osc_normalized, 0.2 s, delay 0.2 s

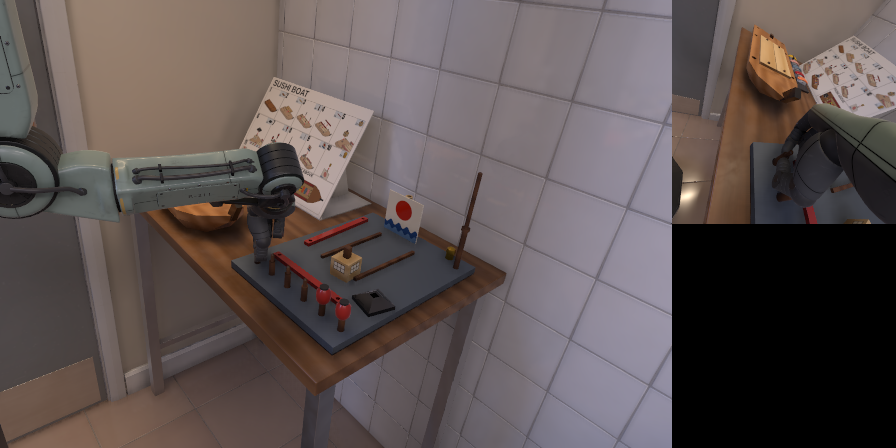R 429 128 878, 0 0 -100, 21 98 0, 0, tips 22 41 128, 24 68 131, 8 52 78, -13 50 70. Base. Camera 230 -644 1372, 38 80 -46, 92 -37 10

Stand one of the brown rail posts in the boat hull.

[0.035, 0.115, 0.153, 0.000, -0.004, 0.077, 1.00, 0.000, 0.000, 0.000, 0.000, 0.000, 0.000, 0.000, 0.006, -0.005, 0.000, 0.000, 0.000, 0.000, 0.000, 0.000]
